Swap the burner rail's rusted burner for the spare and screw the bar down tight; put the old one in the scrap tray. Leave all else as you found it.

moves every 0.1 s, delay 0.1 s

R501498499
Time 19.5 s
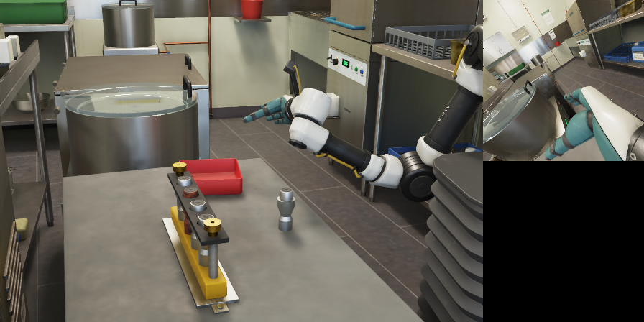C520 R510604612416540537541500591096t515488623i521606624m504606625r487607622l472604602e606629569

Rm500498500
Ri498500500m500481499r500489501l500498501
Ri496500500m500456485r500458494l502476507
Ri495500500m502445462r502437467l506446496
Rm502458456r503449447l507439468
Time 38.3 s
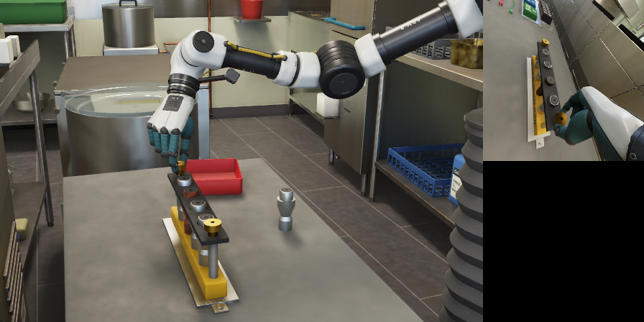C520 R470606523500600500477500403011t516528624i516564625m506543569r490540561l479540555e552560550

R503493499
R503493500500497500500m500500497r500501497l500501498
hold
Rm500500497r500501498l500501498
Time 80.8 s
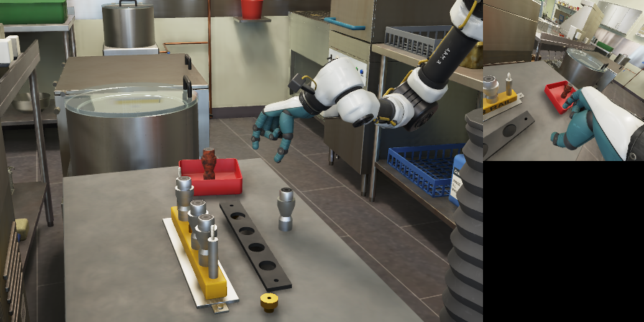C520 R516606540474596493428485568035t515512625i515581625m507543574r490540566l479539559e602592577

R513510469505484488500
R512511469505484488500
R511511469505484489500
R510511472505485490500
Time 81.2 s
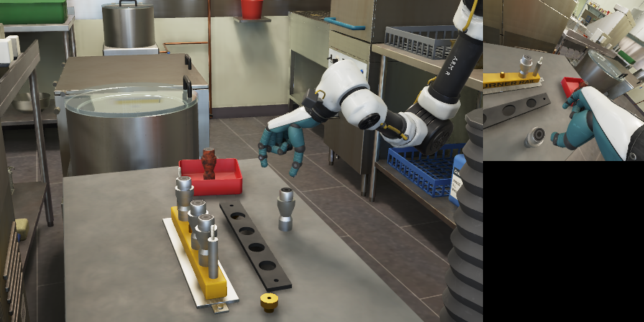C520 R522611528491600496413494549035t515512625i515581625m507543574r490540566l479539559e606600560

R508508477504488492500
R506506484502492495500
R503502492501496498500
R502500497
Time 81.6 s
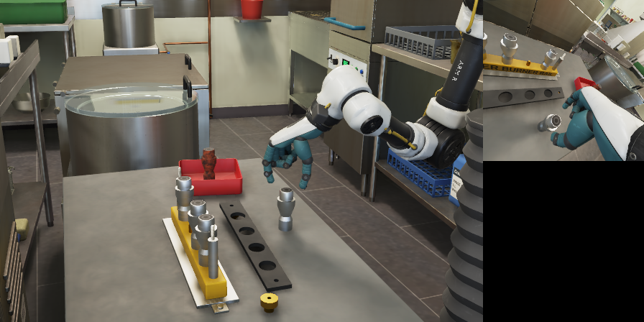C520 R525614521500600500408500538035t515512625i515581625m507543574r490540566l479539559e608602551

hold
R501499499500500500500
hold
R500502499t500505500i500495500
R500508500
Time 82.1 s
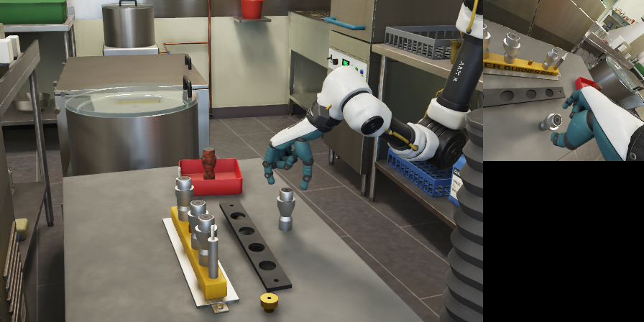C520 R525614521499600500407500538034t515513625i515580625m507543574r490540566l479539559e609602550

R501513500i500495500
R501514500t500504500i500495500
R501510499t500504500i500495500
R501505499t500504500i500495500
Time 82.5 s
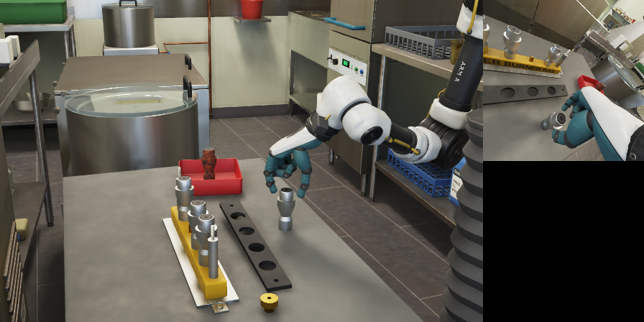C520 R525620521500600500407500538025t515519625i515573625m507543574r490540566l479539559e611602551

Rt500505500i500494500
Rt500505500i500494500
Rt500505500i500494500
Rt500506500i500494500
